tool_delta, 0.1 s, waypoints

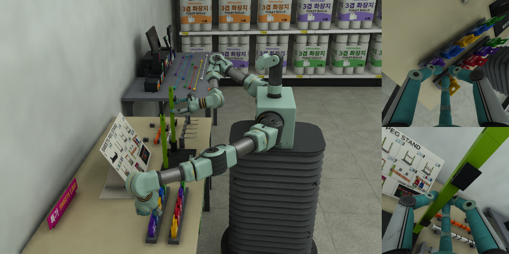R -125 787 1854, -98 19 6, 6 -2 100, 10, tips 0 -24 146, 3 6 145, -7 6 144. L -185 920 1157, 5 87 49, 9 -49 87, 15, tips 0 16 146, 13 -7 146, -13 -8 146. Base. Camera 1052, -1 44 90, 100 3 0

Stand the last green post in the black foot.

R493499500500500500514t500530483i472479470m529482473 L500500500500500500501t500500500i500500500m500500500 B500500500
